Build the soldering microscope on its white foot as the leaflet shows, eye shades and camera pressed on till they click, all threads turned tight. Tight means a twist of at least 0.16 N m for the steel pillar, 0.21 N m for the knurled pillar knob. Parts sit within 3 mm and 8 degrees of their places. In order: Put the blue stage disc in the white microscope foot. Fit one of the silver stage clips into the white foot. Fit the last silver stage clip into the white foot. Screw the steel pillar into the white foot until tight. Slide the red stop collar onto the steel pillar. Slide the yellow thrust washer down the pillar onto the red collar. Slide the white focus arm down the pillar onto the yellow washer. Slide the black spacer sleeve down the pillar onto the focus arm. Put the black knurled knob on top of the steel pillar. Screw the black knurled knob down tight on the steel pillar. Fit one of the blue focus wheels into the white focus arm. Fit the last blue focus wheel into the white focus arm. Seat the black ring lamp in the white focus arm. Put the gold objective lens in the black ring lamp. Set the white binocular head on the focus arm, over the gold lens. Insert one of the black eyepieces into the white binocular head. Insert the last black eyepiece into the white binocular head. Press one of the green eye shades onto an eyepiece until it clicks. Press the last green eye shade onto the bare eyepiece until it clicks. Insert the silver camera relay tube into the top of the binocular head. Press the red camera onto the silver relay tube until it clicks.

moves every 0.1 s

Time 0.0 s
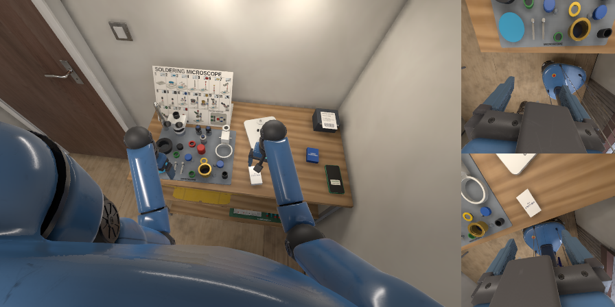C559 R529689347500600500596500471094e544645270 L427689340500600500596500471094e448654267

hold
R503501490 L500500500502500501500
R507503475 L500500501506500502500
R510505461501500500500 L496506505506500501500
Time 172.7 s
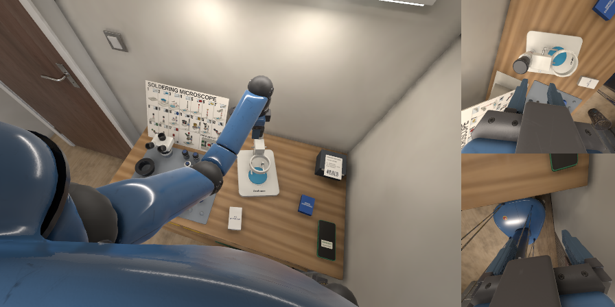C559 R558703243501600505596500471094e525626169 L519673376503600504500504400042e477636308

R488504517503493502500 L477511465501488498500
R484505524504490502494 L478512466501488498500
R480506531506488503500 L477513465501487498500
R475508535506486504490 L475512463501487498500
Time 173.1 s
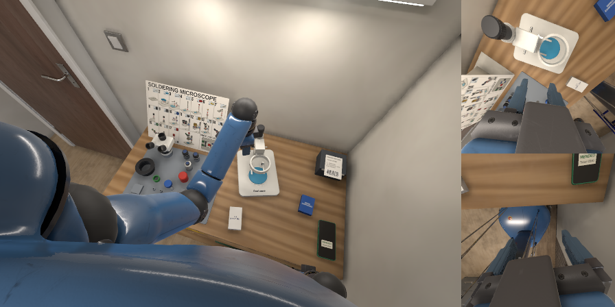C559 R551706254497599511599505486094e552631169 L508677360506600507520506402042e467647292

R471508537506485504500 L472513461501486498500
R470507538507484504497 L471513460501485497500
R469507537508484504500 L471513459501485497500
R468507535507484504496 L471513459501485498500
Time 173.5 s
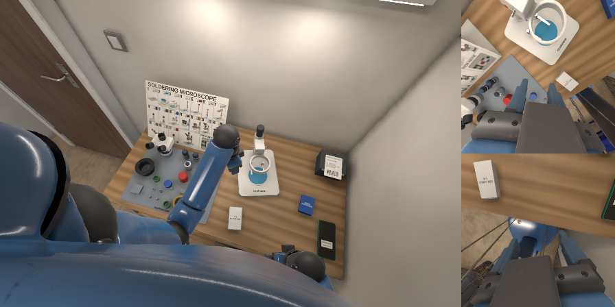C559 R538709270487597520599511511082e565640182 L497683342508599511542507410042e455654270

R468507534507484504500 L471513459500485499500
R468507534507484504496 L472513459499485500500
R466507533507484504500 L472513459499485500500
R464506532507484504497 L471513458498485499500
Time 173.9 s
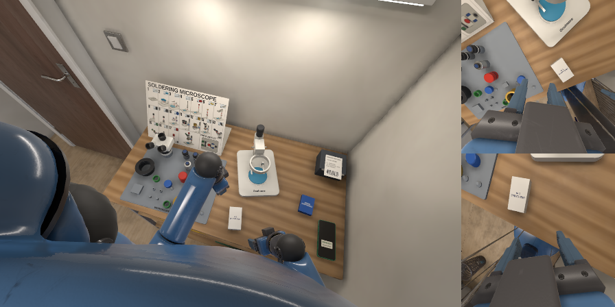C559 R522713285476594525592514536074e565647197 L484689323506599513562506422042e442653249

R462506530507484504500 L471513458497484499500
R461506529507484504496 L471513458497484500500
R462505529507484504500 L471513457497485501500
R462505528507485504497 L471513458497485500500
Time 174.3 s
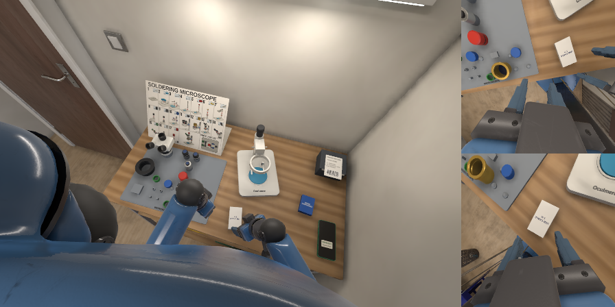C559 R505716299464589527579514559067e562652212 L471695304504599510579503439042e432647228

R462506528507484505500 L471513458498485500500
R462506528507484504496 L472512458498485500500
R462505528507484504500 L472512458497485500500
R462505527507484504497 L473512462497486500500
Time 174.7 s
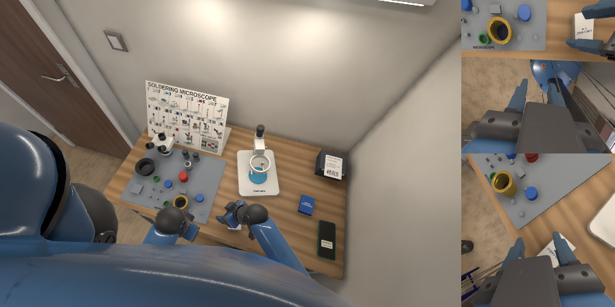C559 R487719311452584526561511578060e554655227 L458700285503600507591500460042e429633206

R462506528507484504500 L479509470498489500500
R462506528507484504496 L487506479499493501500
R463505528507485504500 L494503490499497501500
R465507526507486504500
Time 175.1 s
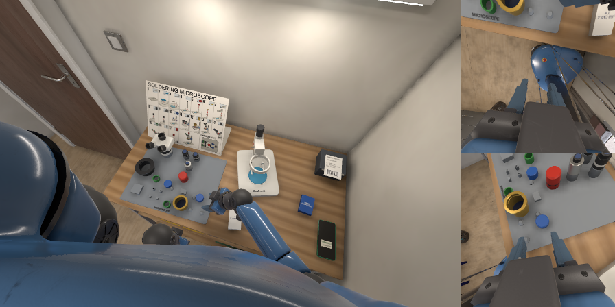C559 R470721324441578522540505592053e543653245 L452703275501600505596500471042e440626196

R470512522506487503500
R479513516504491502500
R491507507502496501500
R499502501500499500497
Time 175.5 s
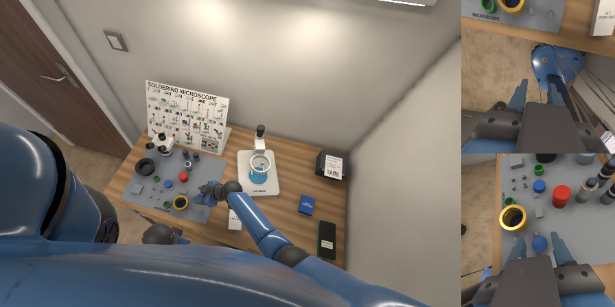C559 R460726330436574518527500596053e536649257 L452703275501600505596500471042e441626195

R501500499500500500497
R501499500500500500497
R501500500500500500497
R500500500500500500497
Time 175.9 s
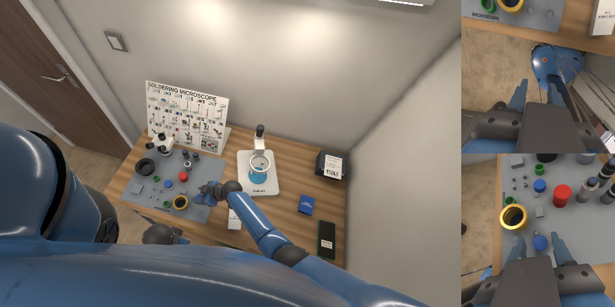C559 R460726330436574518526500596053e535648258 L452703276501600505596500471042e440626196

R499500500500500500497
hold
hold
hold
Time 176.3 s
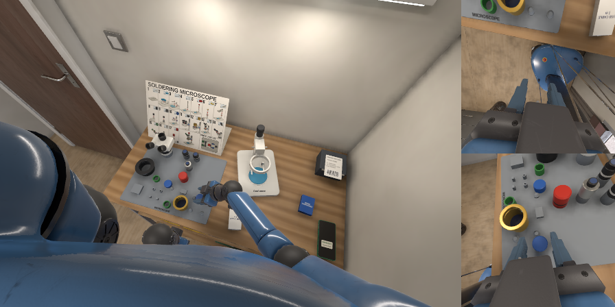C559 R460726330436574518526500596050e536648258 L452703275501600505596500471042e440626195

R501507500
R500514500
R499515501
R500513500
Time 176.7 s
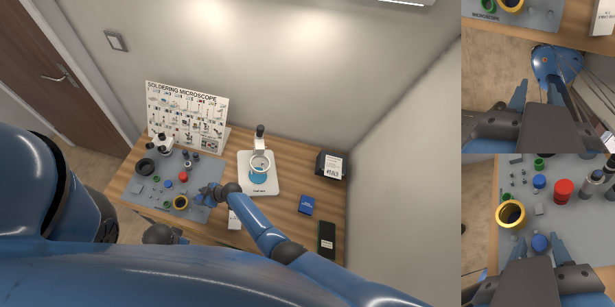C559 R460731330436574518526500596050e534647261 L452703275501600505596500471042e440626196

R500507500
hold
hold
R501500499500500500477
